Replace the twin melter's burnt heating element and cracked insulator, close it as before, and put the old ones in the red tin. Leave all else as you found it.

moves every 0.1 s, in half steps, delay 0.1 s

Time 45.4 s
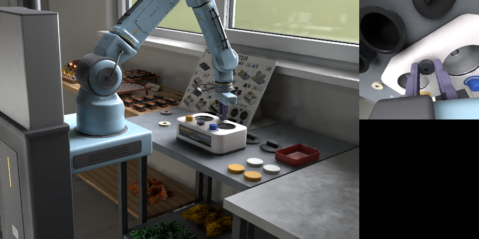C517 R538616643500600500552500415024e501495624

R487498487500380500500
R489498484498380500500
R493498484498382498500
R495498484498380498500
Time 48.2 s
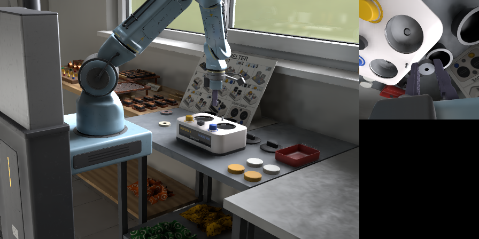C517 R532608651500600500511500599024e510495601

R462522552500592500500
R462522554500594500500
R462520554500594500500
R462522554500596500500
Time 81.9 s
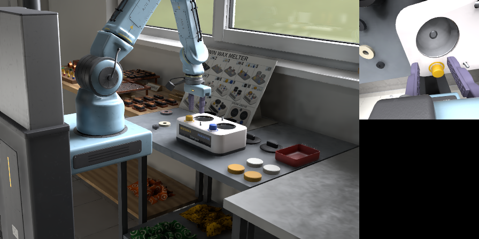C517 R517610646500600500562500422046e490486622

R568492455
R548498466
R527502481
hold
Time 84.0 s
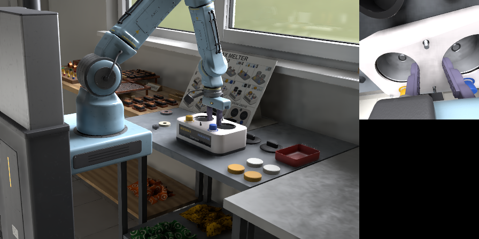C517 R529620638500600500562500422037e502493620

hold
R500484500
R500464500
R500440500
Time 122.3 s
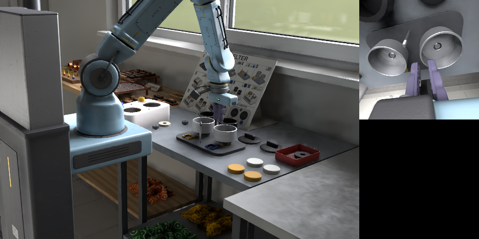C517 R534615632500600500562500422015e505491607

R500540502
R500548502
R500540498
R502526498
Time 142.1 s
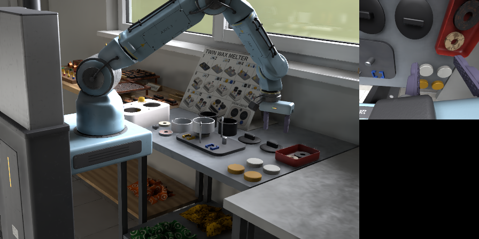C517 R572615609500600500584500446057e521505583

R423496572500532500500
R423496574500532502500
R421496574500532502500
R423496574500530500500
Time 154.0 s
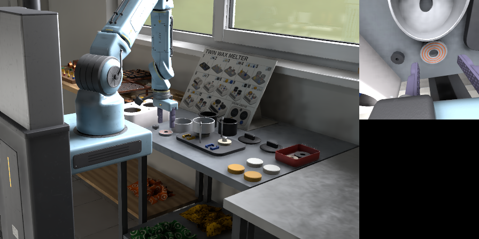C517 R484630661500600500562500422062e478498651

R502532498
R502518498
R502508498
hold
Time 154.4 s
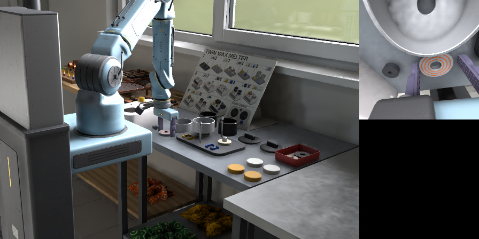C517 R485638661500600500562500422062e480505657

R500498498
R500498500500500500483
hold
R500500500
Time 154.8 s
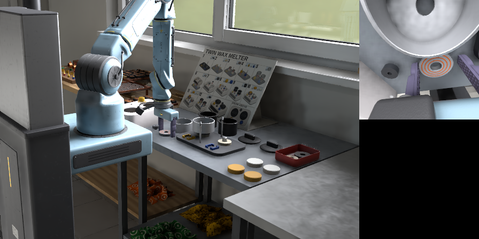C517 R485637661500600500562500422061e480505657

hold
hold
hold
R500500500500500500490
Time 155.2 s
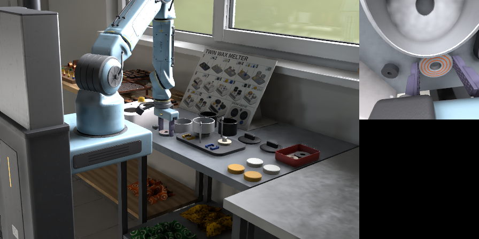C517 R485637661500600500562500422053e480505657

hold
hold
hold
hold
R500478500
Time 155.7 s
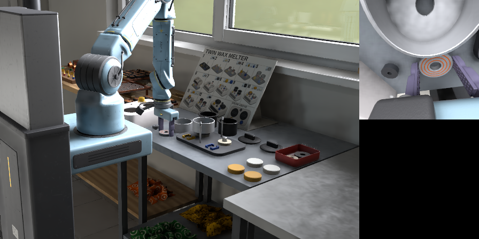C517 R485637661500600500562500422053e480505657

R504456498
R515442487
R533438478
R553440468
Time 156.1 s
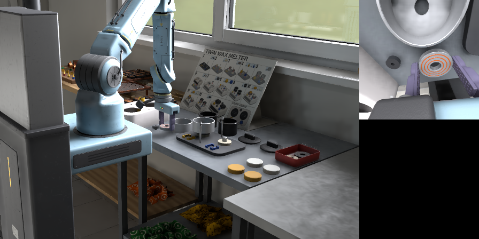C517 R486630660501600500562500422053e480498650

R568448459e551462401
R576464454e556478409
R578478452e550490424
R580490452e551500434
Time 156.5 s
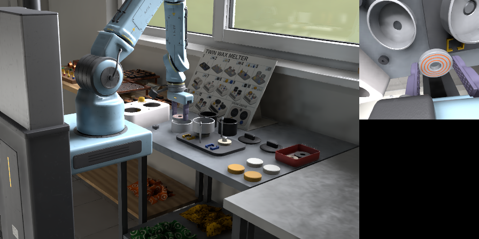C517 R502618650500600500562500422053e492489627

R584496448e551508438
R588500448
R586502448
R584504448
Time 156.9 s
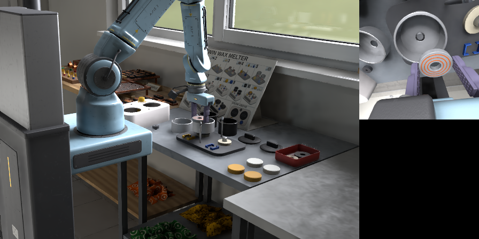C517 R517617641500600500563500422053e500490616

R580510450
R562524461
R543538474
R521540487
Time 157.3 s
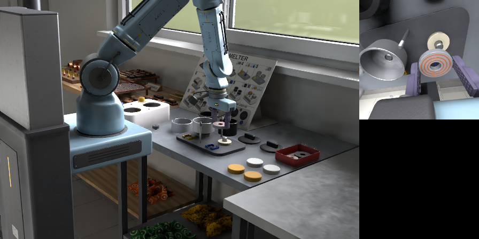C517 R534620630500600500563500422053e510495605

R508532498
R500516500
hold
R498500500
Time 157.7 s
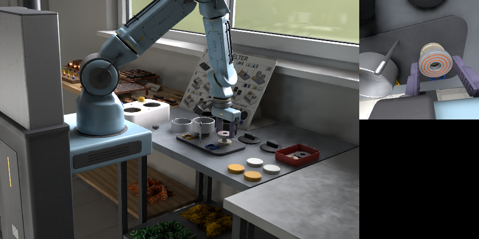C517 R537627628500600500563500422053e514500607

hold
hold
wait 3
R500504500
R500508500
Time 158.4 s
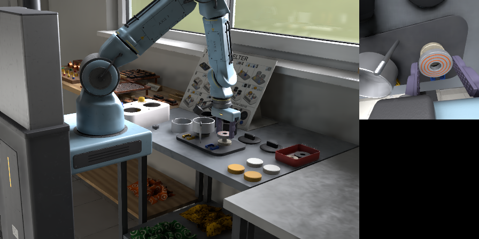C517 R536627628500600500562500422053e514500607

R500510500
R500510500
R500512500
R502512500
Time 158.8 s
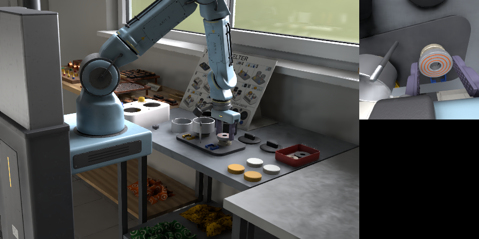C517 R536629629500600500563500422053e515502608

R502512500
R500508500
hold
hold
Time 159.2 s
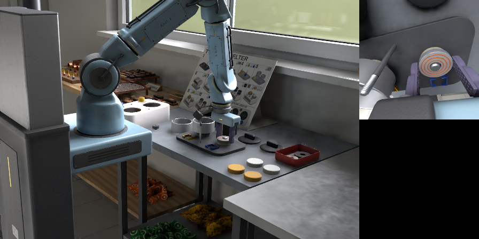C517 R537631629500600500562500422053e516504609

hold
R500500500500500500510
R500500500500500500508
hold
hold
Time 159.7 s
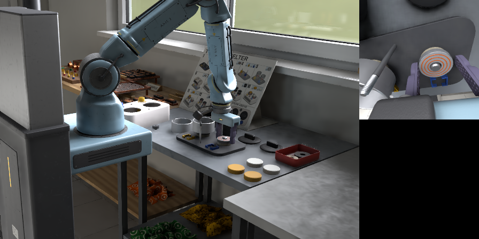C517 R536631629500600500563500422063e516504609

hold
R500498502
R498486502
R498462502
R492446508500500500460
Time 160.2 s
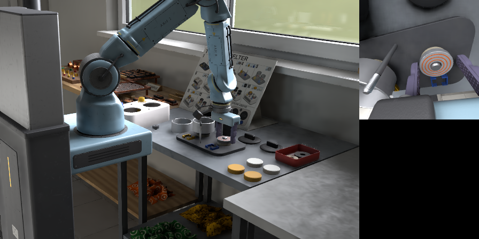C517 R536630629500600500562500422061e516503609

R483440521500500500460
R468454540500500500460
R453474556500500500462
R441492571
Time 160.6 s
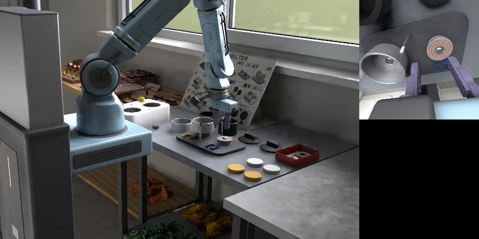C517 R531618635501600500562500422033e506493610

R437500575
R436500577
R436500577e469502556
R436500577e468504554
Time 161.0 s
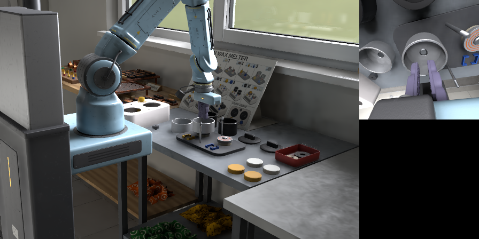C517 R518618651501600500562500422014e499493624

R437500575500500502500e465504556
R438504577e463508560
R439512575e465514560
R447520563e473520557
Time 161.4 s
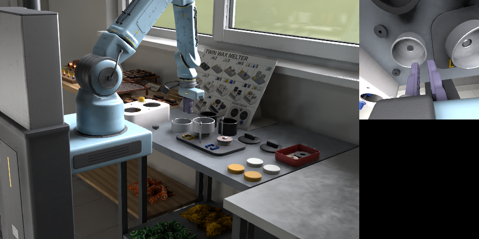C517 R506618666500600500562500422014e493493633

R460526548e480522549
R475522529e490518533
hold
hold
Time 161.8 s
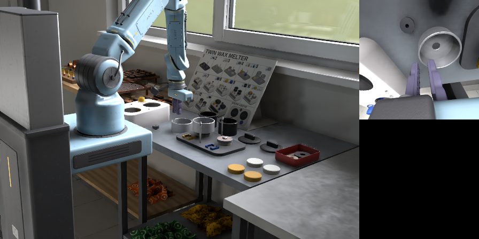C517 R497623677500600500562500422014e488498644

R500500500
hold
R500512500
R504530498
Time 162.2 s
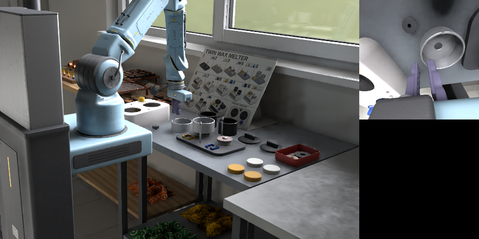C517 R497623677500600500562500422014e488499645

R504542500
R502544500
R500534498
R502518496
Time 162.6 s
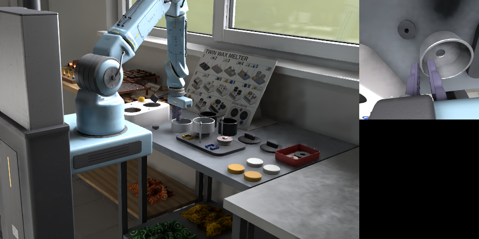C517 R497632677500600500563500422014e490505650

hold
R502500498
R502500498500500500486
hold
